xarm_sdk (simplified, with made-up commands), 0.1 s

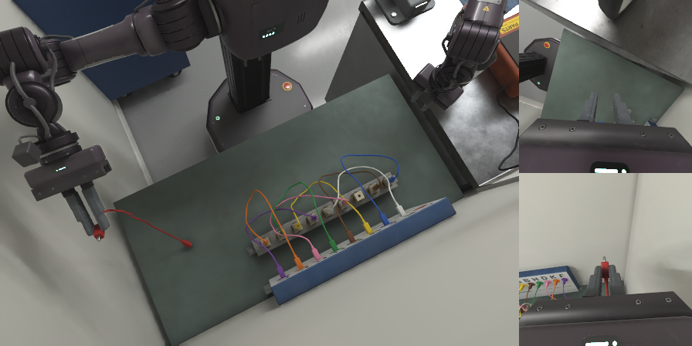R 424 -506 524, 90 -6 -43, -7 -100 0, 12. L 413 292 187, 0 0 -100, 94 34 0, 26. Base. Camera 587 -283 1143, -19 9 -98, 44 90 0
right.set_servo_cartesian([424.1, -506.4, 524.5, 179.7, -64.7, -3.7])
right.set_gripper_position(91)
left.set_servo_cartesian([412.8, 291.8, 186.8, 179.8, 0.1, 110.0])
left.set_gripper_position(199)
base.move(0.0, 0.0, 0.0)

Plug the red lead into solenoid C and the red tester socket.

right.set_servo_cartesian([387.1, -500.3, 530.6, 180.7, -63.7, -1.1])
right.set_gripper_position(0)
left.set_servo_cartesian([412.7, 291.9, 186.5, 179.9, 0.1, 110.0])
base.move(-0.2, -0.1, 0.0)
